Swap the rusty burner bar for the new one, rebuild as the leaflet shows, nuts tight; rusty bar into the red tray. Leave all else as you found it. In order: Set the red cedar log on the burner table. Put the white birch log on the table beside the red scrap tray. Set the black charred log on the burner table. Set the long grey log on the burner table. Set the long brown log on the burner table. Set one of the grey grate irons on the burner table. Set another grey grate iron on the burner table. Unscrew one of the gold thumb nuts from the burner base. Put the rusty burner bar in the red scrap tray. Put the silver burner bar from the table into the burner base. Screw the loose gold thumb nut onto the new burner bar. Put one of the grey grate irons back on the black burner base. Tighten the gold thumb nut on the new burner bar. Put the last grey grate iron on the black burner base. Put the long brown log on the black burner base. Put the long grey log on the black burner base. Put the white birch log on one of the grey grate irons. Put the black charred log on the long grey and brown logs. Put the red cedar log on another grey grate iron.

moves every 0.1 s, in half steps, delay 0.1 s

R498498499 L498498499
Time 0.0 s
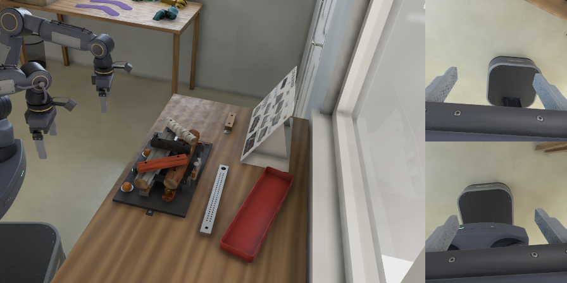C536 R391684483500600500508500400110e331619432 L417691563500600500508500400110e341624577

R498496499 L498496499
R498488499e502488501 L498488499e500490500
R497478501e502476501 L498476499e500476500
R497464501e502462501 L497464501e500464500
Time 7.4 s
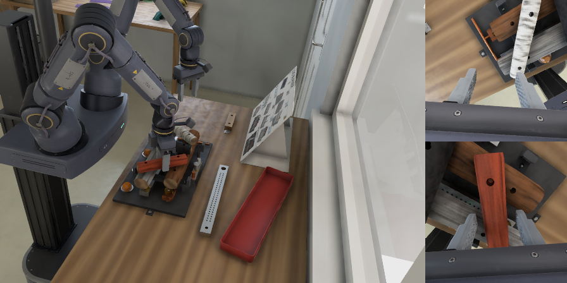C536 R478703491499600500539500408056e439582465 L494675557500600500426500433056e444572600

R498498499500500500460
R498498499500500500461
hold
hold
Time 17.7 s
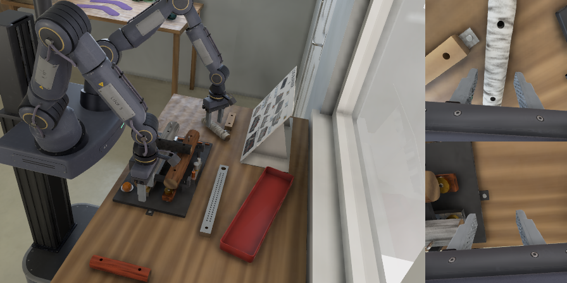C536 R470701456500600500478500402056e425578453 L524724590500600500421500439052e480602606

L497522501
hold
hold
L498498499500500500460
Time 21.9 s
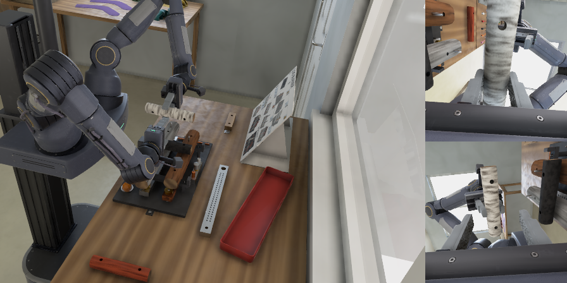C536 R480668494522508597498600493066e426596428 L477668517478514404497401486033e469593615

R497496505509500496500 L497494489479498504500
R496498502503500499500
hold
hold
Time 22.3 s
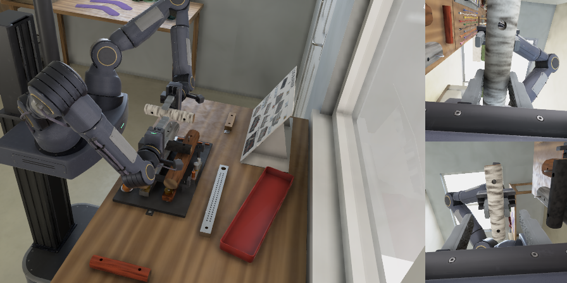C536 R480668495522501598500600499066e428600425 L477667515479501402500400499033e477605618

hold
hold
L497500501
R497500501
L496500502
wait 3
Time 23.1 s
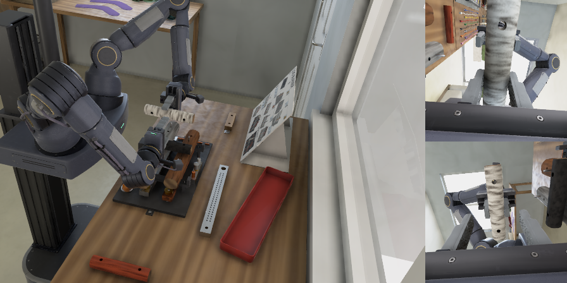C536 R480668495522501598500600499066e428600425 L476668515479501402500400499033e477605618

R502500517
R505500535
R511500557503498499500
R513498567
R511498562
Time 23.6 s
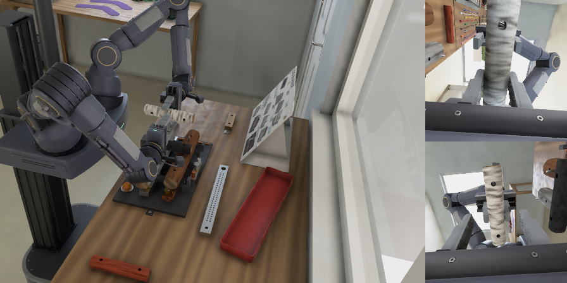C536 R482668501521500598500600500066e431602426 L476668515479501402500400499033e477605618

R508498551
R508500543
R507498541
R506498538
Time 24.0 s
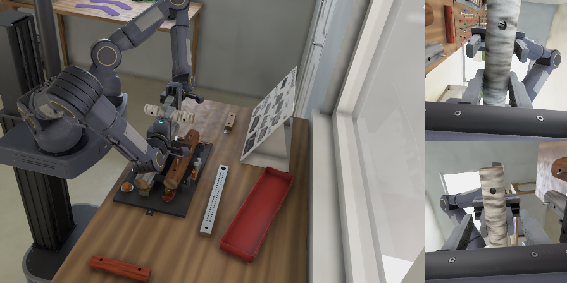C536 R484668512521500598500600500066e436604428 L476668515479501402500400499033e477605618

R505498532
R503500520
hold
hold
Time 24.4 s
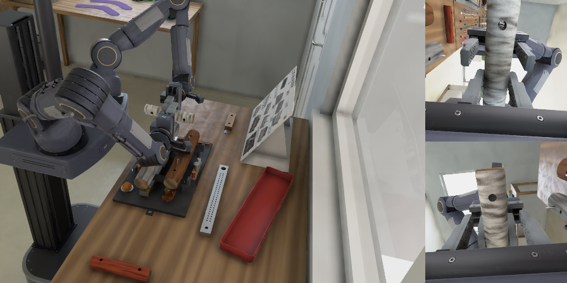C536 R485668519521500598500600500066e439605430 L477668515479501402500400499033e477605618

R498498499500500500460
R497498501500500500460
R497498501500500500460
R497498501500500500460
R498498499500500500460
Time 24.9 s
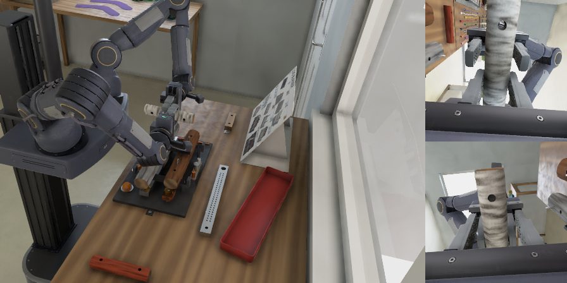C536 R485668519521500598500600500046e439605430 L476668515479501402500400499033e477605618

R498500499500500500466 L498498499
hold
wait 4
L497498501498502499525
hold
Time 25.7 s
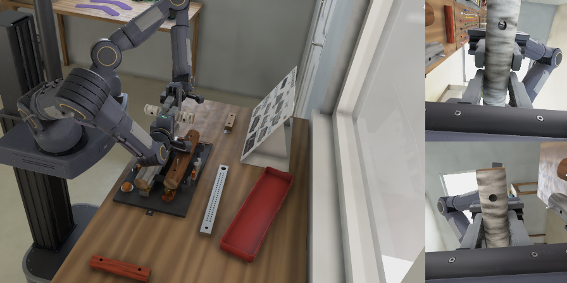C536 R485668519521500598500600500033e439605430 L477668515479501402500400499033e477605618

hold
R497498501500498500500
hold
hold
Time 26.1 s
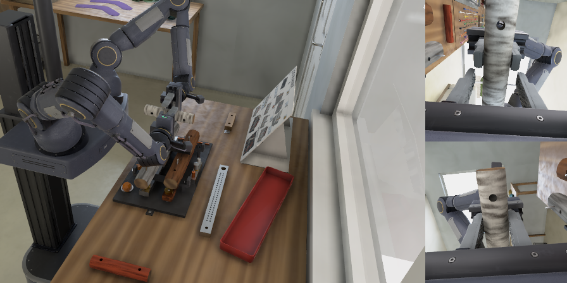C536 R485668519521500598500600500033e439605430 L476668515478501402500400499058e477605618

R494498490 L499500506
R490498469 L502498517
R486502444487500502500 L504498530
R482504423468500507500 L507498541
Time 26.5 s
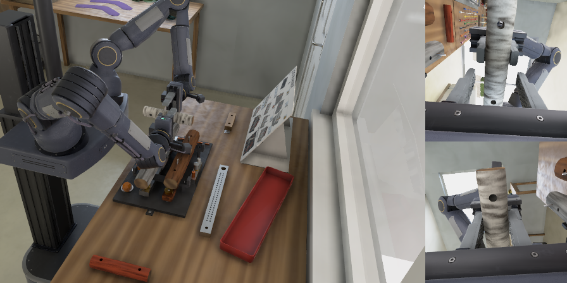C536 R484668514521501598499600499033e438604429 L477668517478501403500400499058e477605619

R479506419446500511500 L509502542511500497500
R480508426429500515500 L509508537526498494500
R482510435421500517500 L503512527542500491500
R484508436420500519500 L500516521550500489500
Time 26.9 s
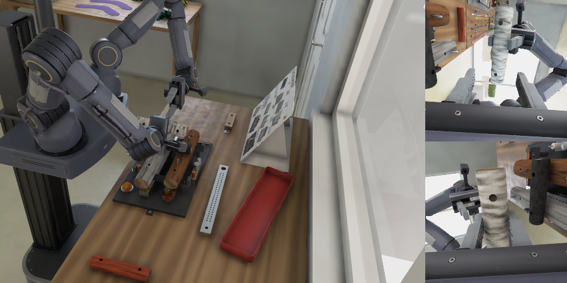C536 R481670499519541589491591460033e424587436 L479669525479513403497401487058e471599620

R484506431420500519500 L501516514554500487500
R485504429418500518500 L501516514554500487500
R484502427419500516500 L503516511554500487500
R485500420417500517500 L504518505555500488500
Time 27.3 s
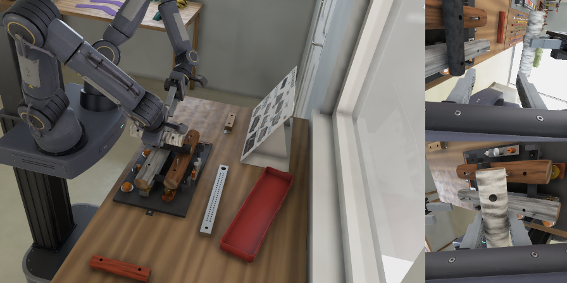C536 R478672484511584553482554418033e411574450 L479673528481549415489413452058e458583613

R498510411424500517500 L505518491555500488500
R522530397435500514500 L506518481554500487500
R544552394453500510500 L507518472553500488500
R558564402 L505518471553500488500
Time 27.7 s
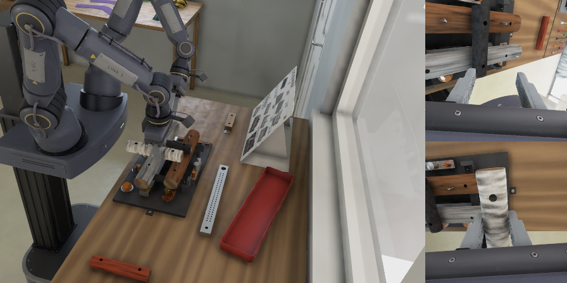C536 R480675465501600507478507403033e412572457 L481677526487579440482439423058e450575603

R565572410492500502500 L505516471555500488500
R568576412 L502514471556500486500
R568574417 L504512472552498486500
R571574416 L504510477546498487500
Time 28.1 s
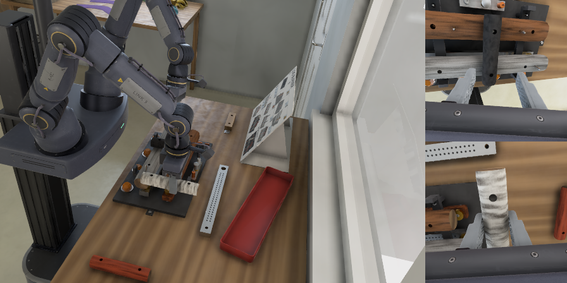C536 R493690447499600500478500402033e431580454 L482680520494596474478474406058e449572584

R570574418 L503508483537500491500
R570574418 L501504489526500494500
R569574419 L500502496516500496500
R569576419 L498500499
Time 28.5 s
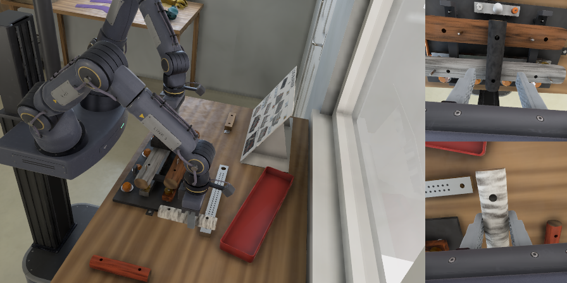C536 R508705429499600500478500402033e446596447 L484681516500600498478498402058e447573567

R559582432
R543590453
R522584478499500497500
R508568493
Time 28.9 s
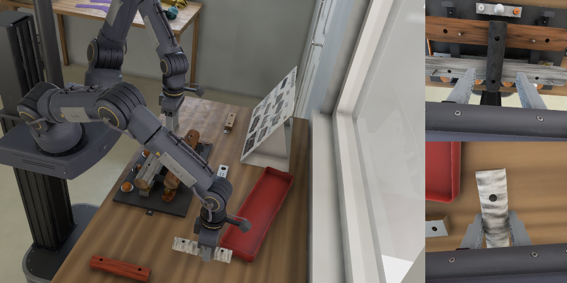C536 R518722416499600500478500402033e457617441 L484682516501600500478500402058e447573565

R501542503498500499510
R500520504500500500508
hold
hold
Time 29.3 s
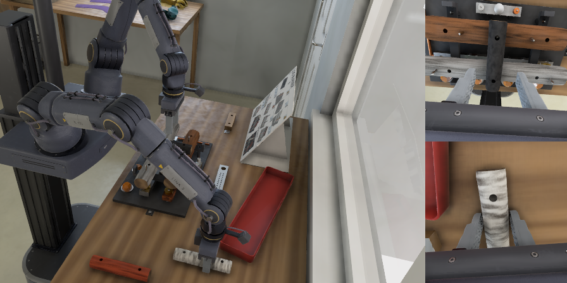C536 R519730416500600500478500402041e460625440 L483682516501600500478500402058e447573565

R498486503500500500515
R498464503
R499448502
R497444501
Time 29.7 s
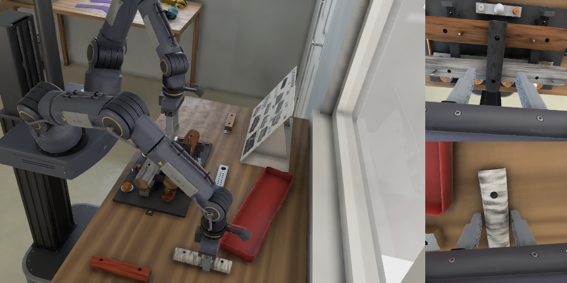C536 R519725416500600500478500402041e459623440 L484682516500600500478500402058e447573565

R498454503
hold
R498492503
hold
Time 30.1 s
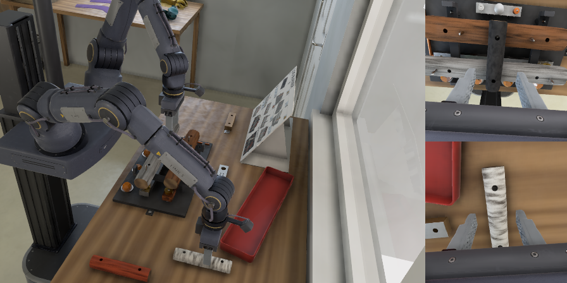C536 R519718416500600500478500402056e457617441 L483682516500600500478500402058e447573565

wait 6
R499496502 L498500503
hold
hold
hold
R487492506500490500512 L499520502500500500497
R471484511500478500500 L499546502
R446472518500458500500 L498580503
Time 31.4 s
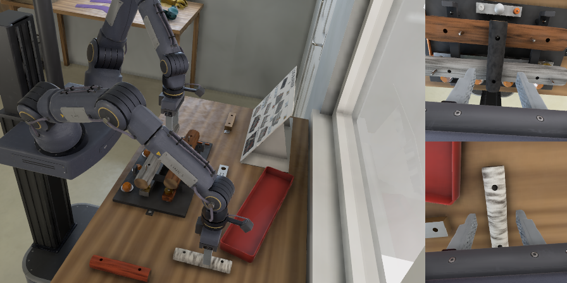C536 R518718416500600500480500402056e457617441 L484683516500600500478500402058e447573565

R427464523500444500500 L499594502
R409454531500430500500 L498582503
R397448536500418500500 L499558502500500500460
R390444536500414500500 L498528503498500499460
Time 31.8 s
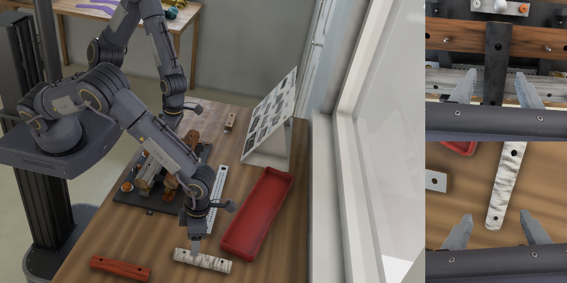C536 R505711421500600500518500402068e446603439 L484700516500600500478500402055e455580556

R390444536500414500500 L497508501498500499460
R389444538500412500500
R391448537501414503500 L499502502500500500500
R398450534501420503500
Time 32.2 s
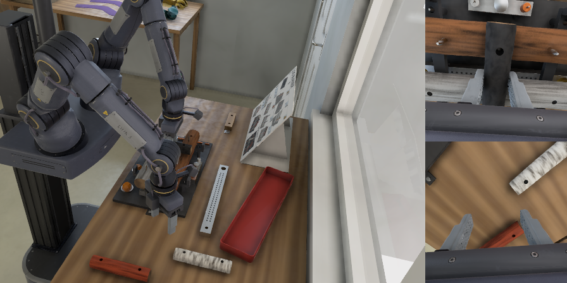C536 R483700428501600500571499430068e426587438 L484704516500600500478500402033e456581554

R414458529502432501500
R437468522500450500500
R457478515500468500500
R479488509499484502500
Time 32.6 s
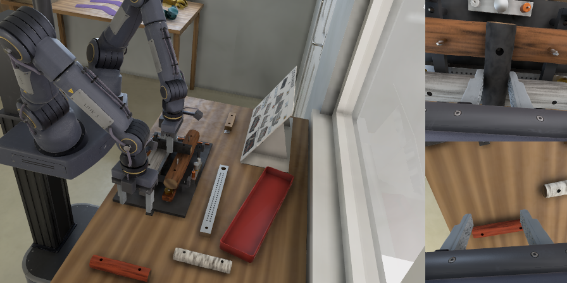C536 R465692433501600500596499471068e409578441 L484704516500600500478500402033e456582554

hold
hold
hold
L496480502
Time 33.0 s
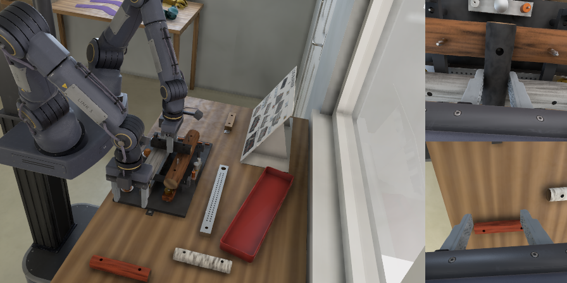C536 R462691434500600499598500479068e407577443 L484704516500600500478500402033e456582554

L497458505
R499498502 L503432520
L508422543
L516446578
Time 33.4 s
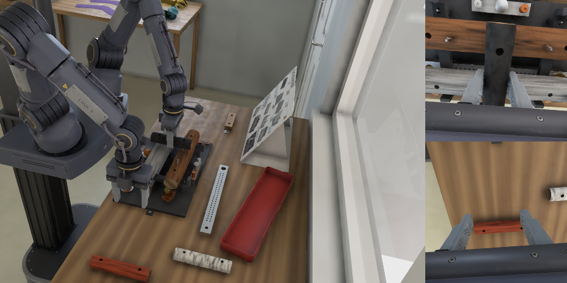C536 R462691434500600499598500478068e407577443 L484696518500600500478500402033e453578559

L522480607
L527504626
L527508626
L527508626
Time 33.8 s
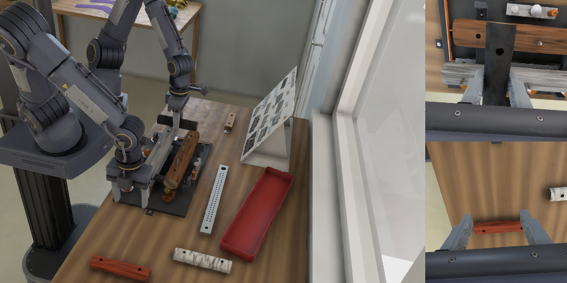C536 R462691434500600499598500478068e407577442 L488690537500600499478499402033e451573574

L526508625
L527508626
L527508626
L527508626
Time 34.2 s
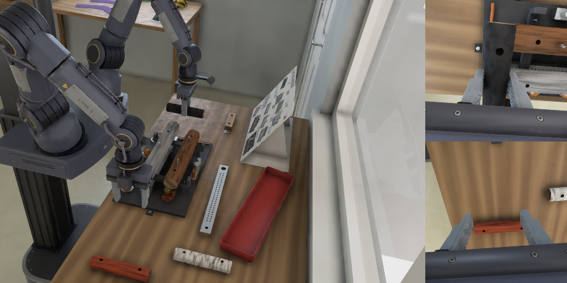C536 R462691434500600499598500478068e407577442 L494692562500600499478499402033e451573588

L527508623
L527508626
L527508623
L527514619
